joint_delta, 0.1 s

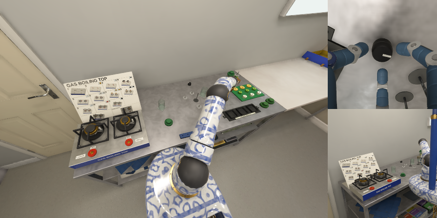R joints 41 64 -23 53 23 66 -63, 451 -484 899, 0 0 -100, 100 4 0, 45, tips 0 -31 146, 26 15 147, -26 15 147. Torso joints 576. Base. Camera 13 128 1596, 61 -19 -77, -31 -95 0

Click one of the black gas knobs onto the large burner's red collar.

R491518478500526491488501i500500500m500500500 T501 B500500500
